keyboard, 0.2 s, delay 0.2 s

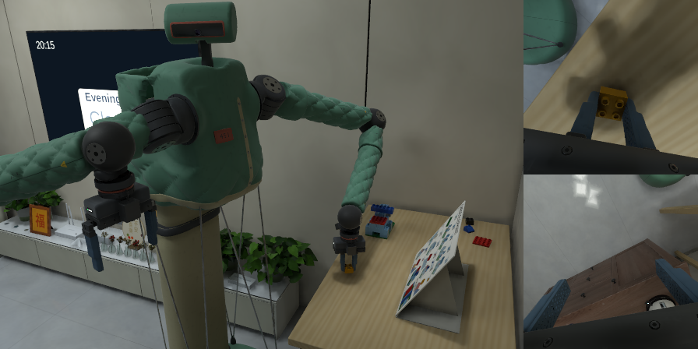R -276 433 759, 0 100 0, 65 0 76, 110. L 289 938 1464, 0 100 0, 100 0 6, 30. Base. Camera 970, -1 35 94, 100 4 0

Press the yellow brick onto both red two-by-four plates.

R> w1 L> d25 r15 w42 e4 x10
